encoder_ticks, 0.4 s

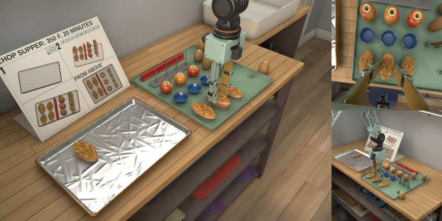R joints -3 39 117 0 24 3, 706 41 52, 0 0 -100, 0 -100 0, 55. Torso joints 158. Camera 211 810 728, 54 -53 -65, -71 -71 -1
2009,2493,3377,2050,2323,2084,55,158

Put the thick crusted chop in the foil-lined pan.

1989,2469,3363,2048,2361,2105,50,158
